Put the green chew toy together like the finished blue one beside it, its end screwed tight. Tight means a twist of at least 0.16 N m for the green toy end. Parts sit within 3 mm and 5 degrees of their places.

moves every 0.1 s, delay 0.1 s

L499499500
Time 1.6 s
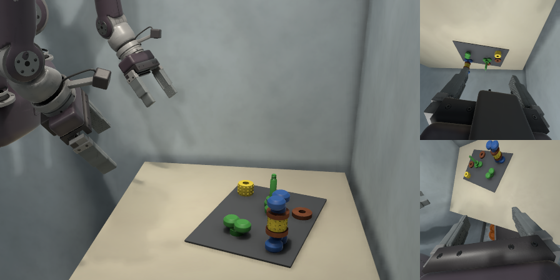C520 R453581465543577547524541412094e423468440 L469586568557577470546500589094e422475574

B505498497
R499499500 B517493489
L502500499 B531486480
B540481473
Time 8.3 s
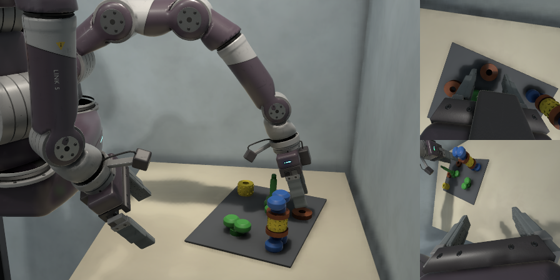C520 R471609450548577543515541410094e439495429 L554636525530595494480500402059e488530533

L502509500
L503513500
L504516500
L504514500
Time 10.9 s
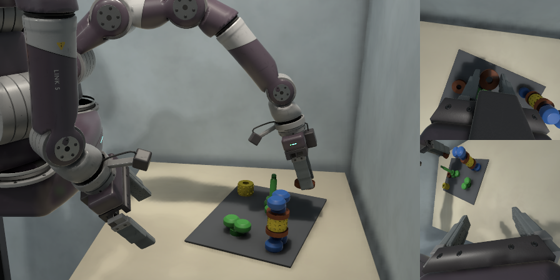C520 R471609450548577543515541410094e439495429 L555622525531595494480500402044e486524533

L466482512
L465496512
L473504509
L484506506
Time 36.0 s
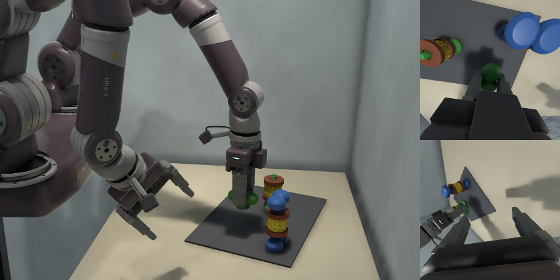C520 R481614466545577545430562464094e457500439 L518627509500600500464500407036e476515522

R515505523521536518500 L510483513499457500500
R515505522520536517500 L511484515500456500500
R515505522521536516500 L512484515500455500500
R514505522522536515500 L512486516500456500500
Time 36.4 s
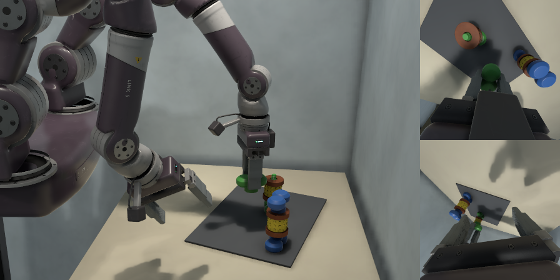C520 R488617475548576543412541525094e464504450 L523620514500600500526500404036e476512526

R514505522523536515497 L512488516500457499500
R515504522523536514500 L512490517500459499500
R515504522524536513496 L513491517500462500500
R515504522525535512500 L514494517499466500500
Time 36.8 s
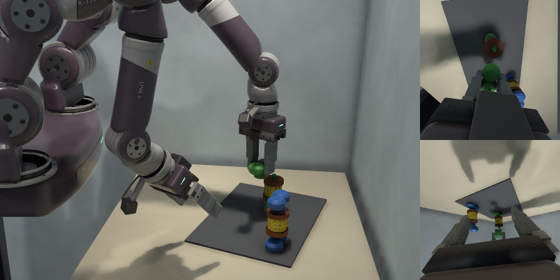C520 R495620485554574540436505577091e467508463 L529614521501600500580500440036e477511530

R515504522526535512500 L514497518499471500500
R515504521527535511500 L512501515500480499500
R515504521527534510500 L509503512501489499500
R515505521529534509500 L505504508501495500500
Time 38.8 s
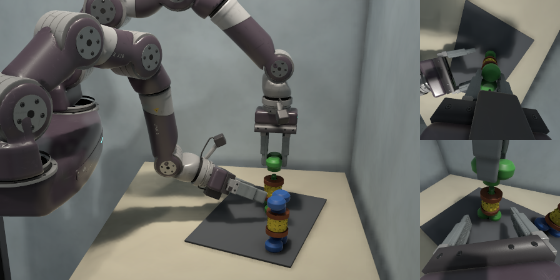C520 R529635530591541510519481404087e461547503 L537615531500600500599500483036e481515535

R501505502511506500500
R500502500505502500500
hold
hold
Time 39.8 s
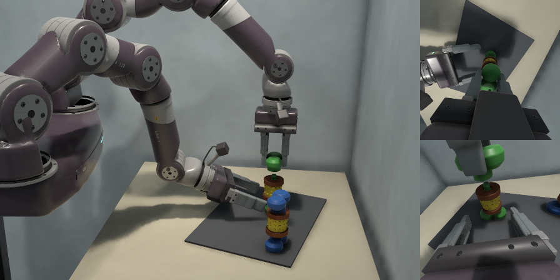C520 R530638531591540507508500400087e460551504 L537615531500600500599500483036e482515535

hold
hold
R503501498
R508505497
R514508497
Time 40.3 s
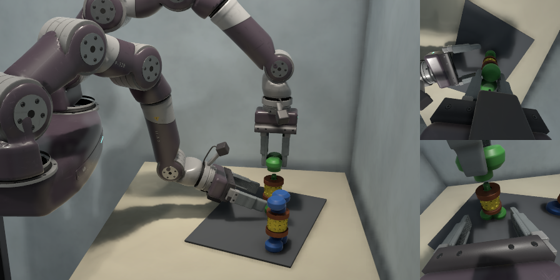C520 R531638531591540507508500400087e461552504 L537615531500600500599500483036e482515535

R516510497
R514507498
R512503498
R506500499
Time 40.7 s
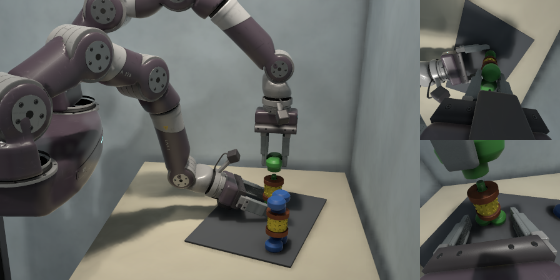C520 R537642530591540507508500400087e464557502 L537615531500600500599500483036e482515535

hold
hold
R499499499500500500460
R499499499500500500460
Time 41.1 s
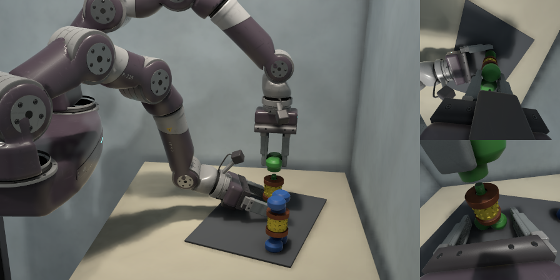C520 R539642530591540508508500400087e465557502 L537615531500600500599500483036e482515535

R499499499500501500460
R499499499500500500490e503499503 Le501502500
R499499499500500500490
R499499499500500500490
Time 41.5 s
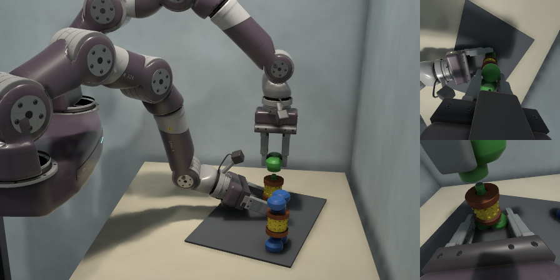C520 R539642530591540507508500400068e466557502 L537615531500600500599500483036e481515535

hold
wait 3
L499500498
L499502498
L499504498
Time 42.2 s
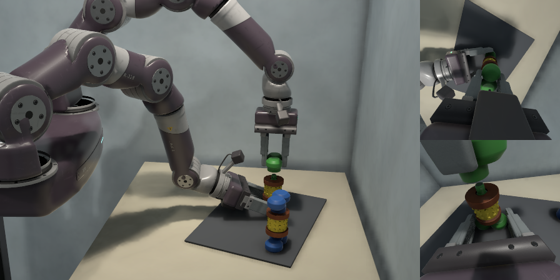C520 R539642530591540507508500400068e466557503 L537616531500600500599500483036e481516535

L499505499
L499505499
L499504499
L499503499
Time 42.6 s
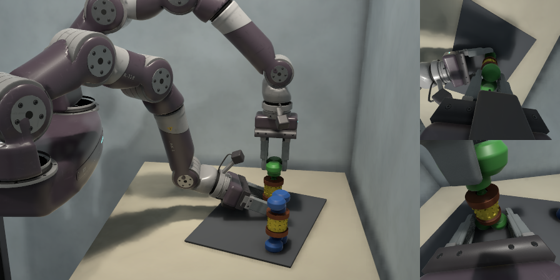C520 R539642530591540507508500400068e466557503 L537618531500600500599500483036e482517535

L499502499
hold
L499500499500502499490
L499500499500511499500
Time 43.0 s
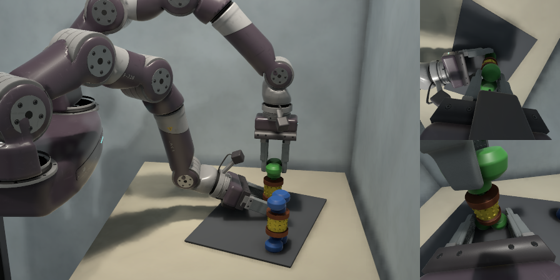C520 R539642530591540507508500400068e466557503 L537619531500600500598500482036e483518535

L499500499500523500500
L500500499500538500500
L499500499501550499500
L499500499501555499500
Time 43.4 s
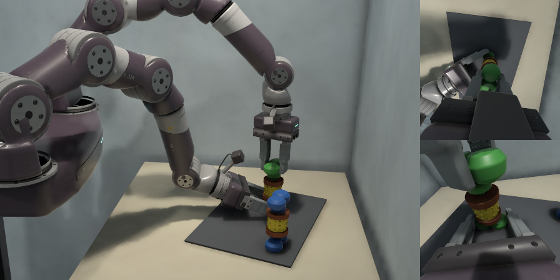C520 R539642530591540507508500400068e466557503 L537619531500600500582500443036e483518535

L500500499501556499500
L500500499501556500500
L500500499501556500500
L500500499501556499500
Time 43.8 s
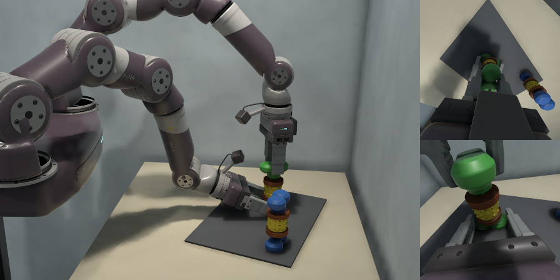C520 R539642530591540507508500400068e466557503 L537619530500600500512500401036e483518535

L499500499501556499500
L500500499501556499500
L500500499501556499500
L500500499501556499500
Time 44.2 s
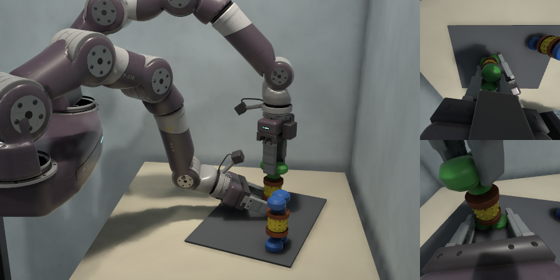C520 R539642530591540507508500400068e466557503 L537619530500600500434500425036e483518535

L500500499501556499500
L500500499501556499500
L500500499500555499500
L500500499500556499500
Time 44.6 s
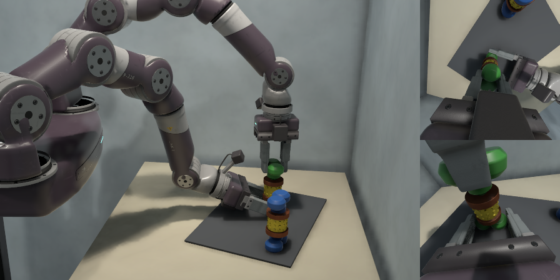C520 R539642530591540507508500400068e466557503 L537619530500600500400500499036e483518535

L499500499501556499500
L499500499501556499500
L499500499500555499500
L500500499500555499500
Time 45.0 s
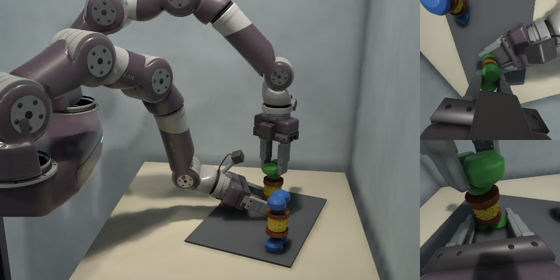C520 R539642530591540507508500400068e466557503 L537619530500600500433500574036e483518535

L500500499500552499500
L499500499500533499500
hold
hold
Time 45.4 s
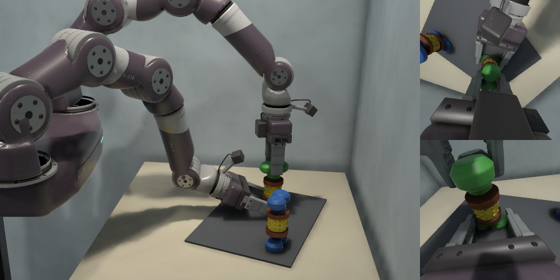C520 R539642530592540507508500400068e466557503 L537619531500600500486500599036e483518535

hold
L500500499500477500540
L500500499499453500540
L499499499499445499532
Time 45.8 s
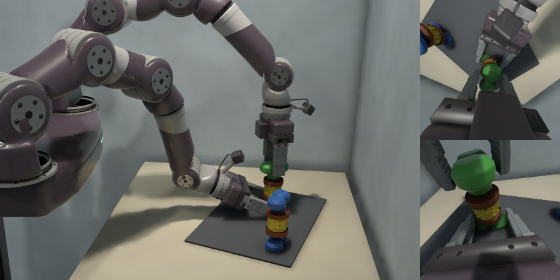C520 R539642530591540507508500400068e466557503 L537619530500600500464500593063e483518535

L499498499499443499500
L499499499499443500500
L499499499499444501500
L499499499500445500500
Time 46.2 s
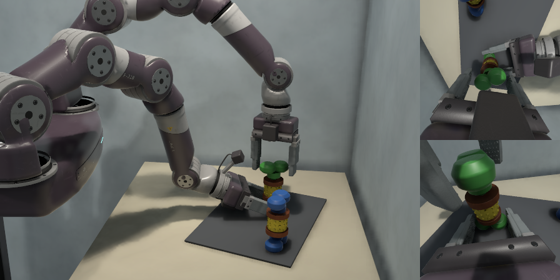C520 R539642530591540507508500400068e466557503 L537619530501600499406501534080e483518535

L499499499500445500500
L499499499499445500500
L500499500499444500500
L499499500499444500500
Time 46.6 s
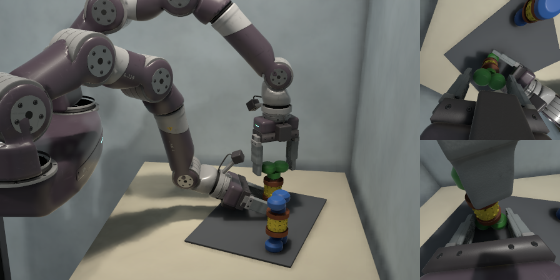C520 R539642530591540507508500400068e466557503 L537619530501600500411501454080e483518535

L499499499499444500500
L499499499499444500500
L499499499499444500500
L499499499499445500500
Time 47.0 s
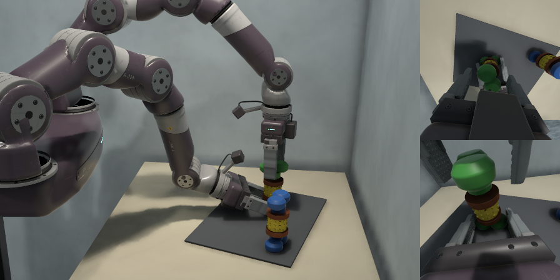C520 R539642530591540507508500400068e466557503 L537619531501600500477500403080e483518535

L499499499499445501500
L499499499499444501500
L499499499500444500500
L499499499500443500500
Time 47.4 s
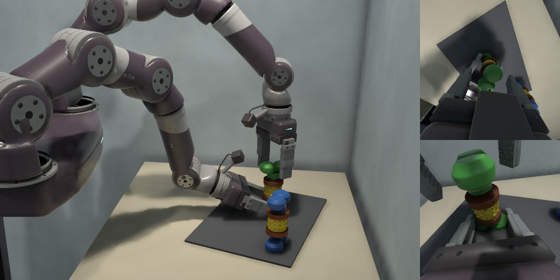C520 R539642530591540507508500400068e466557503 L537619531500600500556500417080e483518535

L499499499499444500500
L499499499499445499500
L499499499499447500500
L499499499500462500500
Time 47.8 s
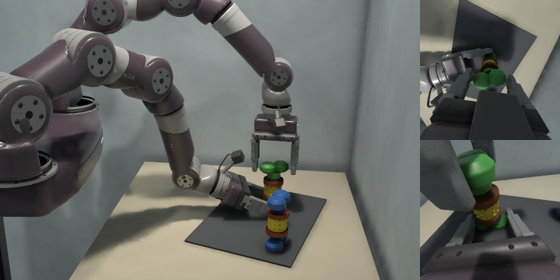C520 R539642530591540507508500400068e466557503 L537619530501600500599499487080e483518535

L499499500500479500460
L499498499500491500460
L499499499500497500460
L499499499500500500490
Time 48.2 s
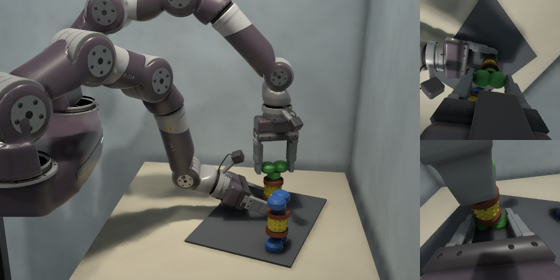C520 R539642530591540507508500400068e466557503 L537620530500600500599500517068e483518535

L499499499500505500490
L499499499500524499490
L499499499501545499500
L500499499501556500500
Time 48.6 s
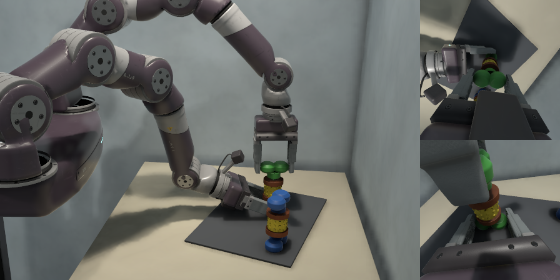C520 R539642530592540507508500400068e466557503 L537620530501600500600499492068e483518535

L500499499501557500500
L500499499501556499500
L499499499501556499500
L500499499501558499500
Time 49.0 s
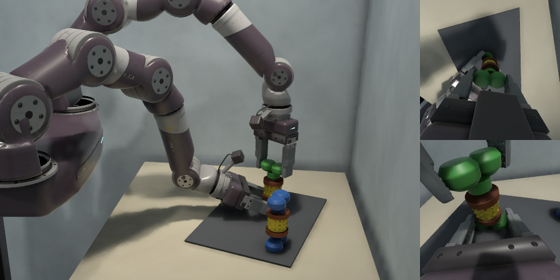C520 R539642530592540507508500400068e466557503 L537620530500600500559500419068e483518535

L500499499501558499500
L500499499501556499500
L500499499501556499500
L500499499501558499500
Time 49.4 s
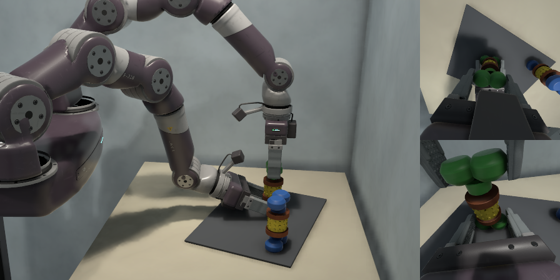C520 R539642530591540507508500400068e466557503 L537620530500600500477500403068e483518535

L500499499501557499500
L500499499501557499500
L500499499501557499500
L499499499501557499500
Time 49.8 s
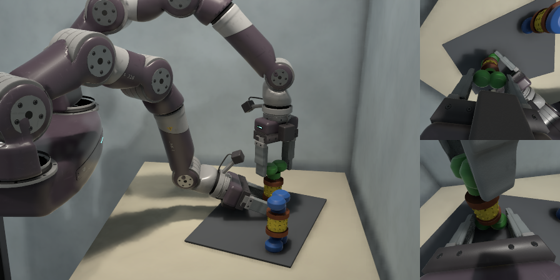C520 R539642530591540507508500400068e466557503 L537620530500600500411500455068e483519535

L499499499501557499500
L500499499500558499500
L500499499500557499500
L500499499500557499500
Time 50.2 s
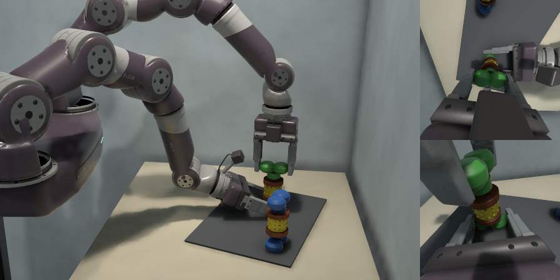C520 R539642530591540507508500400068e466557503 L537620531500600500407500538068e483519535

L499499499501557499500
L499499499500556499500
L499499499500554499500
L500499499500534499500
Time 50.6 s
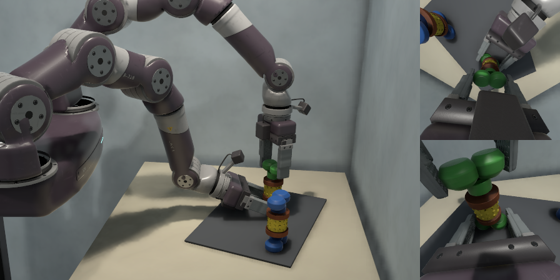C520 R539642530592540507508500400068e466557503 L537620531500600500468500595068e483519535

L500498499500512499500
hold
hold
L499498499499476499512
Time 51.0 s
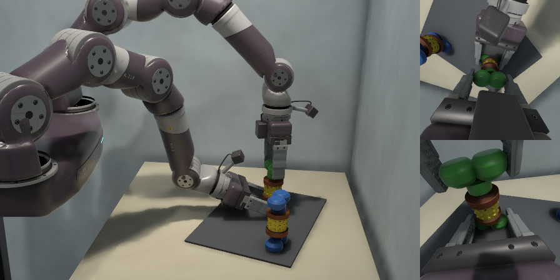C520 R539642530592540507508500400068e466557503 L537620531500600500488500599068e483518535

L499498499499452499500
L499499499499444500500
L499500499499445500500
L499500499499443500500
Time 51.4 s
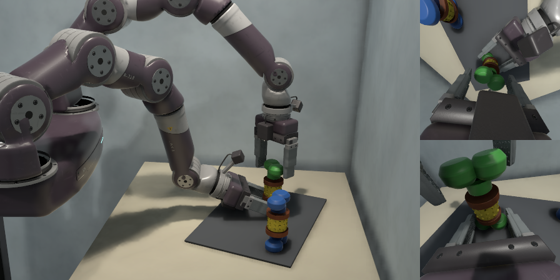C520 R539642530591540507508500400068e466557503 L537620530501600499429501571080e483518535

L499499499500443500500
L498499499500444501500
L499499499499444500500
L499499500499444500500
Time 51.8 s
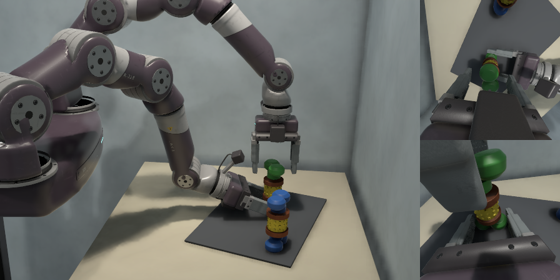C520 R539642530591540507508500400068e466557503 L537620530500600500400500503080e483518535

L499499500499444500500
L499499499499444500500
L499499499499443500500
L499499499499443500500
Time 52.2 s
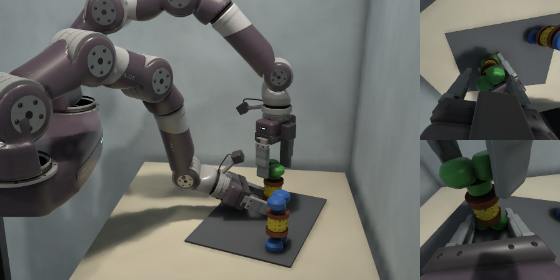C520 R539642530591540507508500400068e466557503 L537620531501600500431500428080e483518535

L499499499499444501500
L499499499499444501500
L499499499500443500500
L499499499500444500500
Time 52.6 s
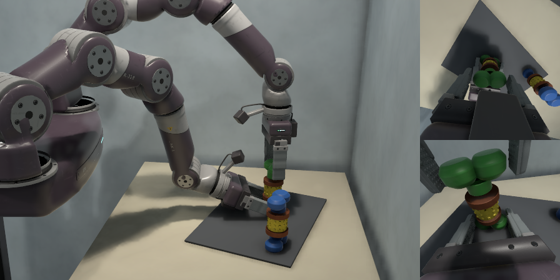C520 R539642530591540507508500400068e466557503 L537620531500600500520500402080e483518535

L499499499499445500500
L499499500499445500500
L499499499499444500500
L499499499499443500500
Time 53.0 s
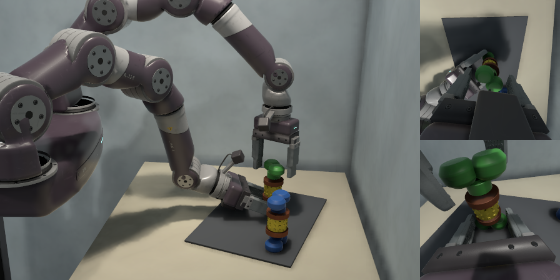C520 R539642530591540507508500400068e466557503 L537620531500600500587500450080e483518535

L499499499500446500500
L499498499500461500500
L499498499500480499460
L499499500500491499460
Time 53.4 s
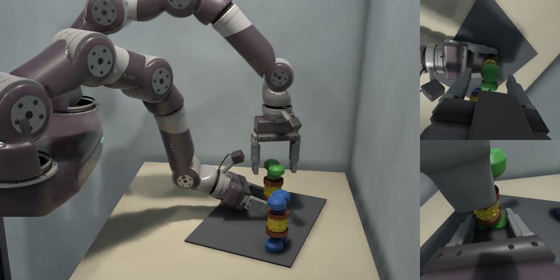C520 R539642530591540507508500400068e466557503 L537620530500600500599500515079e483518535

L499499499500498500460
L499499499
hold
L499499499500500500500
L499499499500504500500
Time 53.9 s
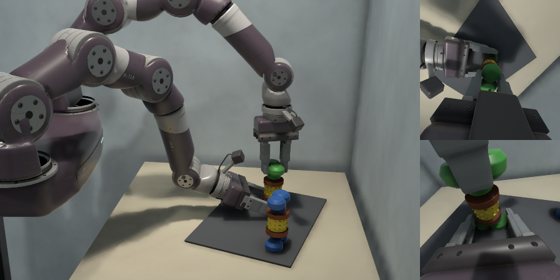C520 R539642530591540507508500400068e466557503 L537620530501600500598499519036e483518535

L499499499500524500500
L499499499501546500500
L499499499501556500500
L499499499501557500500
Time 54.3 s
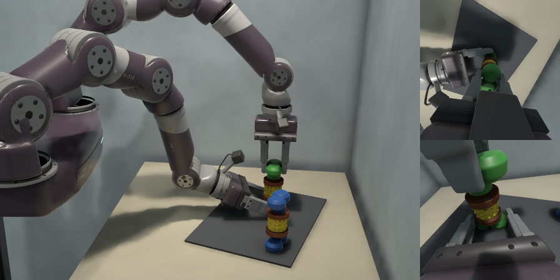C520 R539642530591540507508500400068e466557503 L537620530501600500596499473036e483518535

R499499499500500500500 L499499499501557500500
L499499499501557499500
L499499500501558499500
L500499500501557499500
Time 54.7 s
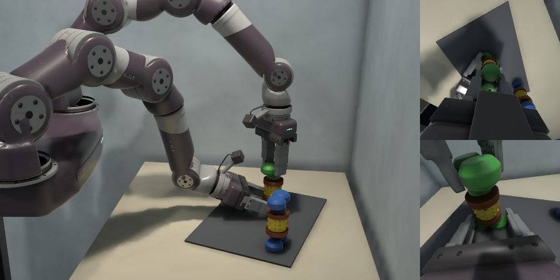C520 R539642530592539507508500400068e466557503 L537620530500600499542499409036e483518535

L500499499502557499500
L500499499502557499500
L500499499501558499500
L500499500501557499500
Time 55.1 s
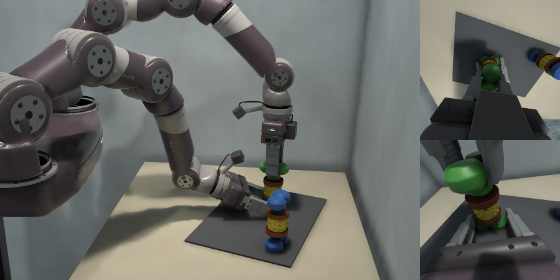C520 R539642530592540507508500400068e466557503 L537620530500600500468499405036e483519535

L500499499501557498500
L500499499501557498500
L500499499501557499500
L500499499501557499500
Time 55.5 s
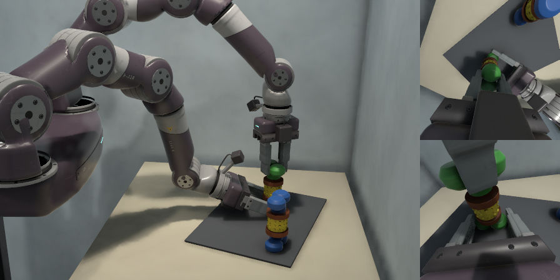C520 R539642530592539507508500400068e466557503 L537620530500600500404500474036e483519535

L500499499500557498500
L499499499500558498500
L500499499500557499500
L500499499500557499500
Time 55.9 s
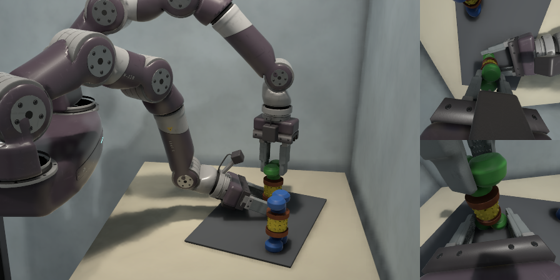C520 R539642530592539507508500400068e466557503 L537620530500600500418500557036e483519535

L500499499500557499500
L499499499500554499500
L499499499500534499500
hold
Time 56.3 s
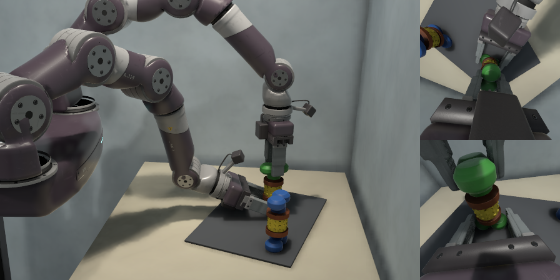C520 R539642530591540507508500400068e466557503 L537620530500600500483500598036e483519535

hold
hold
L500499499499477499540
L500499499499453499540
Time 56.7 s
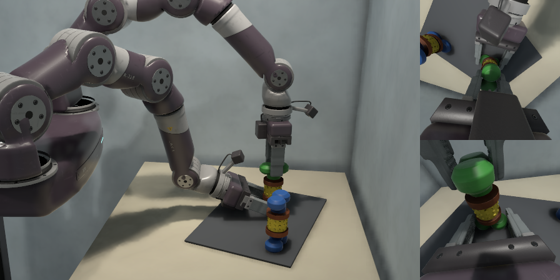C520 R539642530592540507508500400068e466557503 L537620530500600500482500598036e483519535

L500499499499445499540
L500499499499445499540
L500499499499444499540
L500499499499445499540
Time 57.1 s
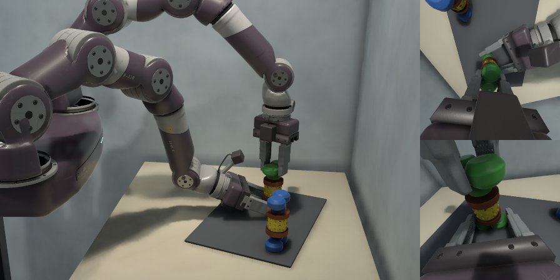C520 R539642530592540507508500400068e466557503 L537620530500600500416500554054e483519535

L499499499499444499511
L498499499499444500500
L498499499499445500500
L499500499499444500500
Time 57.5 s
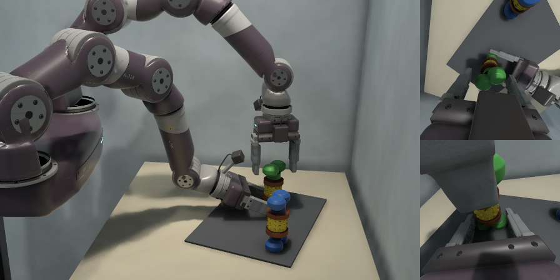C520 R539642530591540507508500400068e466557503 L537620530501600500401501484080e483518535

L499499499499444500500
L499499499499445500500
L499499499499444501500
L499499499499445501500
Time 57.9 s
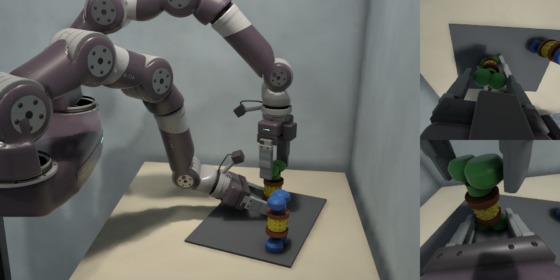C520 R539642530591540507508500400068e466557503 L537620530501600500456500410080e483518535

L499499499500444500500
L499499499500444500500
L499499499499445500500
L499499500499444500500
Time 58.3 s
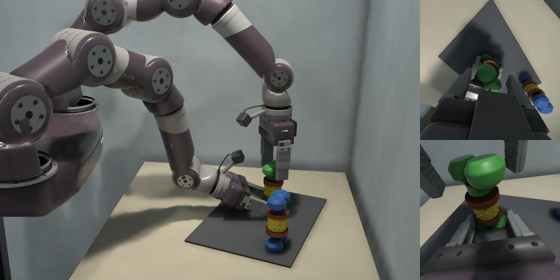C520 R539642530591540507508500400068e466557503 L537620530500600500537500407080e483519535

L499499500499444500500
L499499499499444500500
L499499499499444500500
L499499499500448500500
